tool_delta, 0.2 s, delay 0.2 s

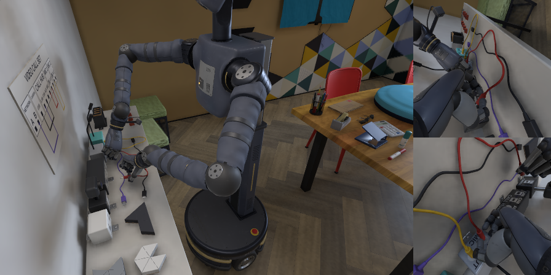R -477 680 858, -67 74 4, 36 37 -85, 11, tips 18 28 107, 18 65 108, 6 44 73, -10 40 63, -21 39 58. L -338 672 692, -56 79 -23, 38 0 -92, 1, tips 18 -35 107, 18 -57 108, 7 -45 63, -10 -43 55, -22 -42 50. Base. Camera 710, -1 57 82, 100 2 0

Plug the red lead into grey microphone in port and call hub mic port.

R505499500501499501499t500500500i500499500m500500502r500499502l500500502 L500500500500500500499t500493496i501506497m500500500r500500500l500500500 B500500500
